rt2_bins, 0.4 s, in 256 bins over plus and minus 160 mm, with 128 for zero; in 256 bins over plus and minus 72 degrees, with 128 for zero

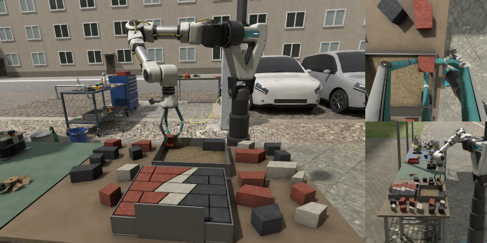R 162 -473 71, 0 0 -100, -60 80 0, 42, tips 0 -29 199, 26 16 199, -18 11 199. Base. Camera 1026 -657 404, -92 26 -28, 28 96 -2

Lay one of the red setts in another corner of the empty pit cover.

0 128 128 127 128 128 128 216 128 126 129 131 129 129 126 130 129 128 128 128
